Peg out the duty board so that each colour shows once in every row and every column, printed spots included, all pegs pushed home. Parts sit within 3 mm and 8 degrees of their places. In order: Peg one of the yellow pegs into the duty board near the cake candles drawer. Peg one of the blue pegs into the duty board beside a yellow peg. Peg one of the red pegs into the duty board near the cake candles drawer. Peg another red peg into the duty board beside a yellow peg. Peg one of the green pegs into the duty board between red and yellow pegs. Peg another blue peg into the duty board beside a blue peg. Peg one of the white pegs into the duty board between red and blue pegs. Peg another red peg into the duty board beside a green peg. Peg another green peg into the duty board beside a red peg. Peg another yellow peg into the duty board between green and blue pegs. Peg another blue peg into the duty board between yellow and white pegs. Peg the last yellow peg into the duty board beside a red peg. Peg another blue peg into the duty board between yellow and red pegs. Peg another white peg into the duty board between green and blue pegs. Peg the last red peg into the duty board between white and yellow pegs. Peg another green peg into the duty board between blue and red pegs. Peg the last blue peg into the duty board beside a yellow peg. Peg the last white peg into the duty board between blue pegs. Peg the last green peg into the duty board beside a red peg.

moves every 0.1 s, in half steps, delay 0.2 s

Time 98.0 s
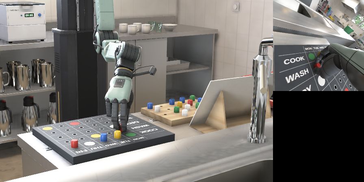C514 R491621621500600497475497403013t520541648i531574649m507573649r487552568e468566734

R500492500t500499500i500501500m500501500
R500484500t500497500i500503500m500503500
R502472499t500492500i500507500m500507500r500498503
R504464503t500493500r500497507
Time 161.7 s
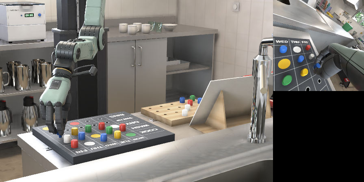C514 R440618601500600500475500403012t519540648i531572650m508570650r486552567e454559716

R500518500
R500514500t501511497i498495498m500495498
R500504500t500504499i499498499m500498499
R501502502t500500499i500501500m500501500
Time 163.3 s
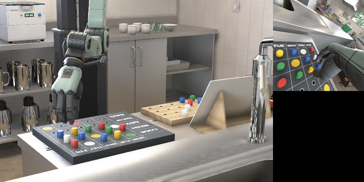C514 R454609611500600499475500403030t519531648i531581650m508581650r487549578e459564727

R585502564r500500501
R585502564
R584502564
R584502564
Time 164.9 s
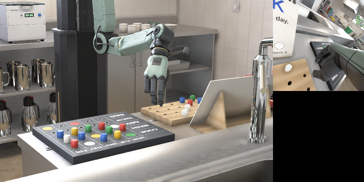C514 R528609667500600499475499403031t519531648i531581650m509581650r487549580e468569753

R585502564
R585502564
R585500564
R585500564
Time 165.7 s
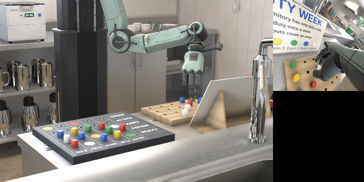C514 R565610695500600499475499403031t519531648i531581650m509581650r487549580e487565752

R541522531
R521522517
R507514506
R503504501
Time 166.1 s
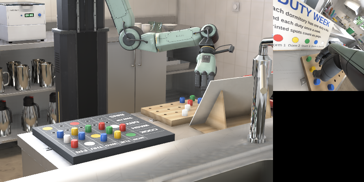C514 R575614703500600500475500403031t519531648i531581650m509581650r487549580e495563752

R500500500
hold
R500502500
R499514498
R499526498t500501500i500499500m500499500
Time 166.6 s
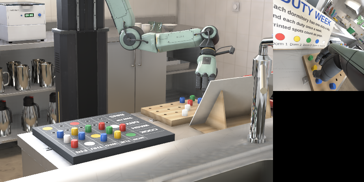C514 R575615703500600500475500403031t519531648i531581650m509581650r487548580e495563752

R500526500t500504500i500496500m500496500
R500522500
R500512500t500504500i500496500m500495500
Rt500503500i499496500m500495500
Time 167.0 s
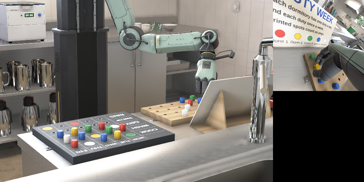C514 R575620703500600500475500403024t520534648i531578650m509578650r487548580e495563752

Rt500503500i500496500
Rt500503500i500495500m500495500
Rt500503500i500495500m500495500
Rt500499500i500495500m499500500
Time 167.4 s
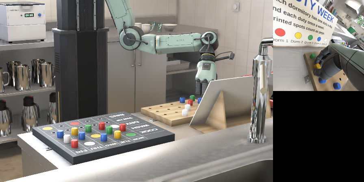C514 R575621703500600500475500403017t520537648i531573650m509573650r487549580e495563752

Rt500501500i499500500m500499500
Rt501510498i499497499m499496498r500500498
Rt502519494i498494497m500491496r500500496
Rt501516495i499493497
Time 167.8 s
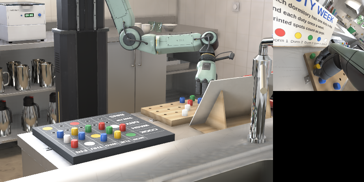C514 R575621703500600500475500403015t520537649i531571650m508572650r487549579e494563752

Rt501516495i499492497r500500496
R500496500t501515496m499491497r500500497
R500486500r500500497
R500474500t501516495r500501497
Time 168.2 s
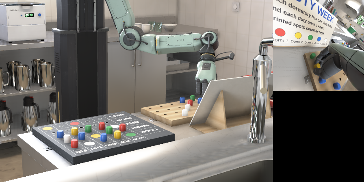C514 R575621703500600500475500403012t520539648i531571650m508571650r487549574e494563752

R500462500
R490452494t501517495i498491498m500491496r500501497
R472448482r500501497
R450456468t501519494i498490497m499490495r500501497
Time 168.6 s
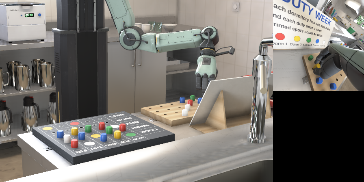C514 R575612702501600500475500403012t520539648i531571650m508571650r487550571e494563752

R428470456t501521493i498490496m499489495r500501498
R415486447t501522493i498489496r500501499
R412496444
R412500444
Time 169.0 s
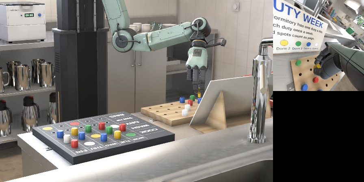C514 R560605693501600500475501403012t520539648i530570650m508571650r487551568e484566752

R414500445
R413500446
R412502444
R412500444
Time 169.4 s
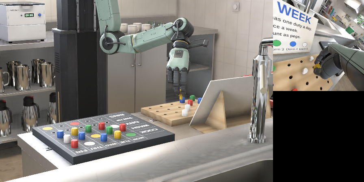C514 R540605681501600501475501403012t520539648i530570650m508571650r487551568e471568754

R413500446
R413500446
R414500445
R414500444
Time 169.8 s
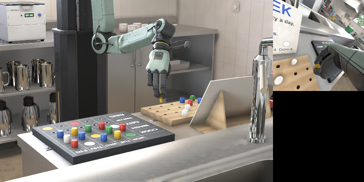C514 R520605669501600501475501403012t519539648i530570650m508571650r487551568e463569757

R412502444
R412500444
R414500444
R414502445
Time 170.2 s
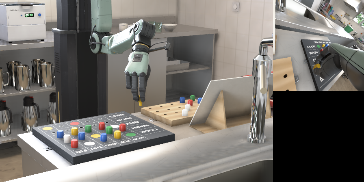C514 R501605657501600501475501403012t519539648i530570650m508571650r487551568e461569759

R414504444
R421514449
R434530458
R455536470
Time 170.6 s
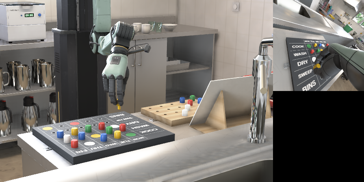C514 R482607645501600501475501403012t519539648i530570650m508571650r487551568e461569756

R480534485
R496526495
hold
R502502499
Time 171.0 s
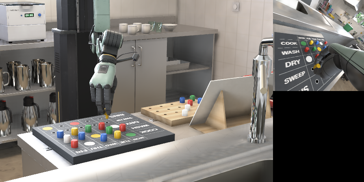C514 R476614641501600501475501403012t519539648i531570650m508571650r487551568e461569755

hold
hold
R501502497
R501506497
R502514499
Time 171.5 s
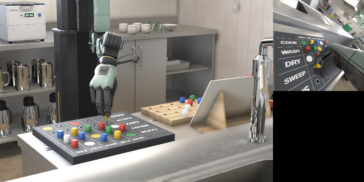C514 R476614641500600500475500403012t519539648i531570650m508571650r487551568e461569755

R500516500
R500510500
R500504500
hold
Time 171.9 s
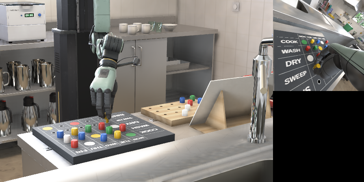C514 R476617641500600500475500403012t519539648i530570650m508571650r487551568e461569755

hold
R500508500
R500516500
R500518500
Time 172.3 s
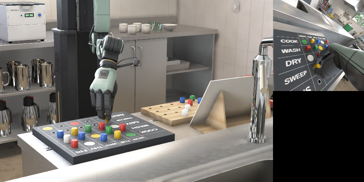C514 R476618641500600500475500403012t519539648i530570650m508571650r487551568e461569755

R500514500t502517494i499492497m500491496
R500504500t501506499i500497499m500497499
R500500500t501500500i500501500m500501500
Rt500499500
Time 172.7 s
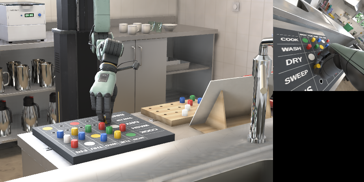C514 R476620641500600500475500403012t520539649i531570650m508571650r487551568e461569755

R500498500i499501500m500501500
R500492500t500500499i500501500m500501500
R500484500t500498500i500503500m500503500
R500474500t500494500i500509500m500508500r500499503
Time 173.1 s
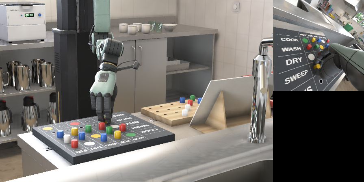C514 R476620641500600500475500403016t520537649i531572650m508573650r487551568e461569755

R504464503t500493500i500509500m500509500r500498507
R521462521t500496500i500506500m500506500r500497508
R541464540t500499500m500501500r500498507
R560476560501500502500t500501500r500499505
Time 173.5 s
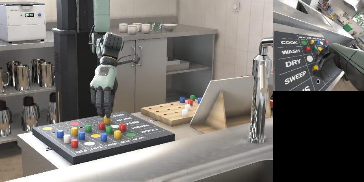C514 R478613643501600500475500403031t519531649i531581650m508581650r487549574e461569756

R573490574r500500503
R577498579
R577502579r500500501
R577502579
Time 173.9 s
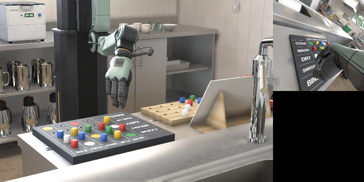C514 R493609658499600499475499403030t519531649i531581650m508581650r487548579e458569764

R577502579
R575502579
R577502579
R577502579
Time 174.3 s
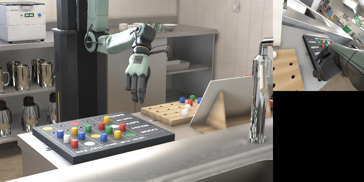C514 R510609675499600499475499403030t519531649i531581650m508580650r487548580e454569766

R577502579
R580502580
R580500580
R577502579
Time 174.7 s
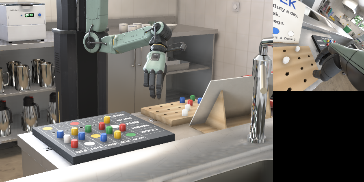C514 R527609692499600499475499403030t519531649i531581650m508580650r487548580e456569762

R576504577
R571510570
R560518562
R542524542
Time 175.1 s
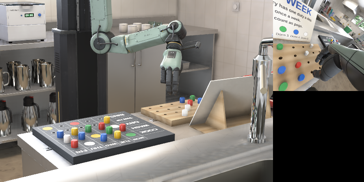C514 R543610709499600499475499403030t519531649i531581650m508580650r487548580e465569759

R521526521
R508516507
hold
hold
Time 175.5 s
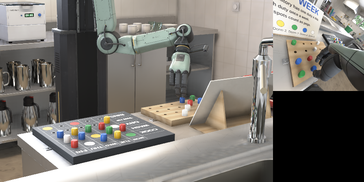C514 R549615715499600500475500403030t519531649i531581650m508580650r487548580e469569759

R500514500
R500526500t500501500i500498500m500498500
R500528500t500504500i500495500m500495500
R500522500t500504500i500495500m500495500
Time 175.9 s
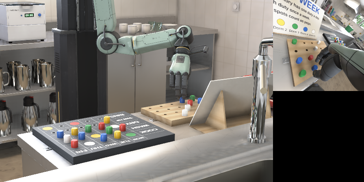C514 R549618715500600500475500403029t519532649i531581650m508580650r487548580e468569759

R500512500t500504500i500495500m500495500
Rt500504500i500496500m500496500
Ri500497500
Rt500504500i500496500m500497500
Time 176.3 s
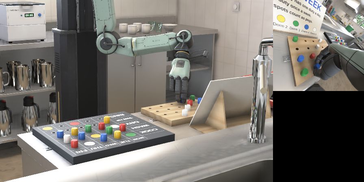C514 R549621715500600500475500403018t520536649i531574650m508574650r487548580e468569759

R500500500t500499500i500494500m500494500
Rt500501500i500499500m500499500
Rt501510497i499496498m500496497r500501499
Rt502520494i498494497m500494496r500500496
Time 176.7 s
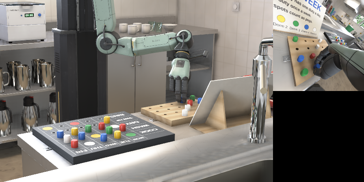C514 R549621715500600500475500403015t519536649i531571651m508570651r487548580e468569759

Rt502524492i498490496m499490495
R500498500r500500496
R500492500i498489496r500500497
R500482500r500500497
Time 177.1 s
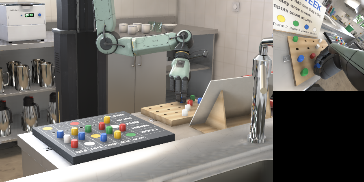C514 R549621715500600500475500403011t519540648i531572650m508571649r487548575e468569759

R500468500t502520493i498488496r500501497
R499456498r500501497
R486450484
R467450467r500501497
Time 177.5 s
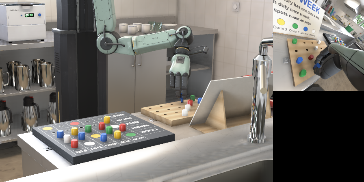C514 R549614715500600500475500403011t519541648i531572650m507570649r487549571e468569759

R447462450
R433478434500498500500
R426492429r500502498
R425498429498498501500
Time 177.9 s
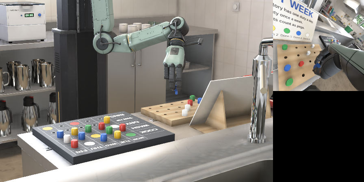C514 R539606705500600501476501403011t519541648i531572650m507570649r487550569e462569759

R426500427
R426502427496498502500
R426502427
R426502429497498499500
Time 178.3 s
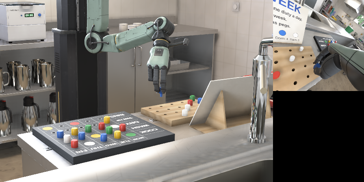C514 R522605688500600501477501403011t519541648i531572650m507570649r487552567e454569764

R426500427497496499500
R426500427
R426500427496498502500
R426502427
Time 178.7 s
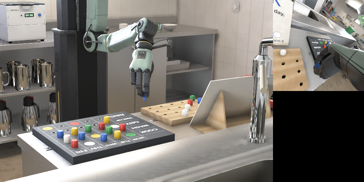C514 R505605672501600501480501402011t519541648i531572650m507570649r487552567e454569767

R426502427498498501500
R426500427498498501500
R426500427
R427500426496498502500
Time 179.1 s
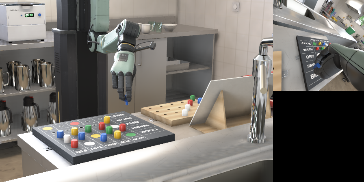C514 R489605657501600501482501402011t519541648i531572650m507570649r487552567e459569764

R426504427
R428510428498498501500
R438524439
R453534452
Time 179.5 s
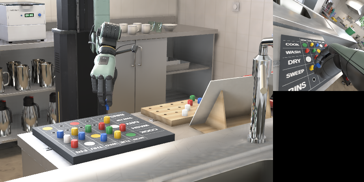C514 R472606641501600501483501401011t519541648i531572650m507570649r487552567e461569754

R473536471
R490532489
R499518498
hold
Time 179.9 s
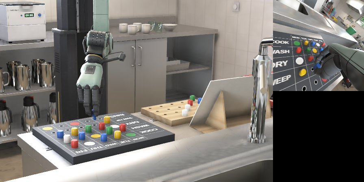C514 R465614634501600500483501401011t519541648i531572650m507570649r487552567e461569749

hold
R500508500
R501514502498500501500
R501518502
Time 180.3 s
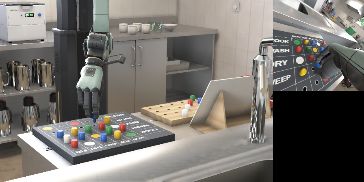C514 R465615634500600500483500401011t519541648i531572650m507570649r487552567e461569749

R500516500
R500510500
hold
Ri497487495m500492497
